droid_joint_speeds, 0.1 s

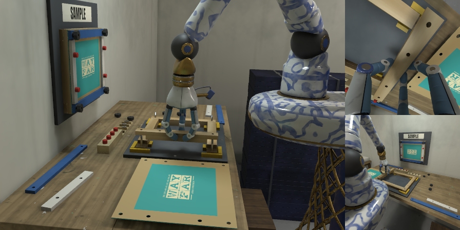R joints -44 39 -18 113 16 32 -75, 436 194 69, 1 -5 -100, -2 100 -5, 29, tips 0 -30 147, 14 12 145, -15 11 144. Torso joints 575. Base. Camera 360 1117 384, 11 -96 -27, -99 -12 3

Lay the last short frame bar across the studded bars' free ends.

[0.04, 0.07, 0.04, 0.00, 0.02, -0.08, -0.02, 0.90, 0.000, 0.000, 0.000, 0.000, 0.000, 0.000, 0.000, 0.000, 0.000, 0.000, 0.000, 0.000, 0.00]
